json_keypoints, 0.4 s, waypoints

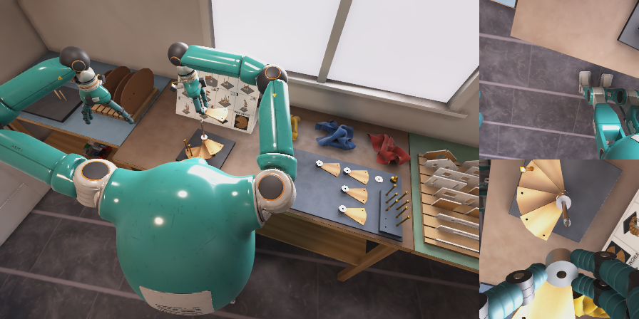R 433 22 291, 3 -19 -98, 99 13 0, 18, tips 0 -18 145, 12 17 147, -12 17 146. L 322 331 327, 0 1 -100, 0 -100 -1, 126, tips 0 75 145, 12 -74 147, -12 -74 147. Base. Camera -289 -164 992, 57 3 -82, 6 -100 0
{"right": {"points": [429.8, 44.0, 408.4, 414.0, 19.1, 290.6, 451.7, 23.9, 290.6], "thumb": [0.0, -17.8, 144.8], "index": [11.5, 17.4, 146.5], "middle": [-11.5, 17.2, 146.1]}, "left": {"points": [321.8, 330.6, 446.5, 321.7, 258.3, 326.1, 321.8, 404.4, 327.0], "thumb": [0.0, 75.1, 145.4], "index": [11.5, -74.0, 146.6], "middle": [-11.5, -74.0, 146.6]}, "base": [0.0, 0.0, 0.000]}

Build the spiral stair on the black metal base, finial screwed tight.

{"right": {"points": [433.9, 63.8, 411.5, 427.1, 40.4, 293.4, 449.9, 43.4, 293.8], "thumb": [0.0, -2.1, 138.5], "index": [11.5, 3.7, 141.6], "middle": [-11.5, 4.7, 141.4]}, "left": {"points": [321.5, 330.4, 446.5, 321.5, 257.9, 326.1, 321.5, 404.0, 326.8]}}
